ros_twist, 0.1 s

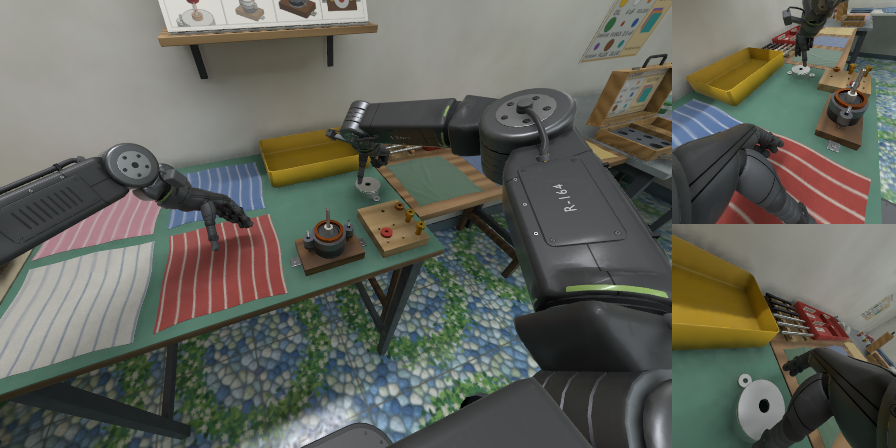R 669 -323 67, 0 0 -100, 60 -80 0, 81, tips 12 -11 103, 20 88 105, 5 90 105, -8 34 55, -18 33 50. L 536 51 85, -52 -23 -83, -72 63 28, 81, tips 13 10 103, 18 -89 104, 3 -90 105, -11 -90 102, -24 -88 86. Base. Head -20 45. Camera 131 -28 468, 66 -24 -71, -34 -94 0

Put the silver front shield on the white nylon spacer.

right_twist: {linear: {x: 0.000, y: -0.004, z: -0.034}, angular: {x: 0.00, y: 0.00, z: 0.00}}
right_gripper: {position: 0.081}
right_thumb: {thumb_x: 0.000, thumb_y: 0.000, thumb_z: 0.000}
right_index: {index_x: 0.000, index_y: 0.000, index_z: 0.000}
right_middle: {middle_x: 0.000, middle_y: 0.000, middle_z: 0.000}
right_ring: {ring_x: 0.000, ring_y: 0.000, ring_z: 0.000}
right_little: {little_x: 0.000, little_y: 0.000, little_z: 0.000}
left_twist: {linear: {x: 0.000, y: 0.000, z: 0.000}, angular: {x: 0.00, y: 0.00, z: 0.00}}
left_gripper: {position: 0.081}
left_thumb: {thumb_x: 0.000, thumb_y: 0.000, thumb_z: 0.000}
left_index: {index_x: 0.000, index_y: 0.000, index_z: 0.000}
left_middle: {middle_x: 0.000, middle_y: 0.000, middle_z: 0.000}
left_ring: {ring_x: 0.000, ring_y: 0.000, ring_z: 0.000}
left_little: {little_x: 0.000, little_y: 0.000, little_z: 0.000}
cmd_vel: {linear: {x: 0.000, y: 0.000}, angular: {z: 0.00}}
head: {pan: 0.00, tilt: 0.00}
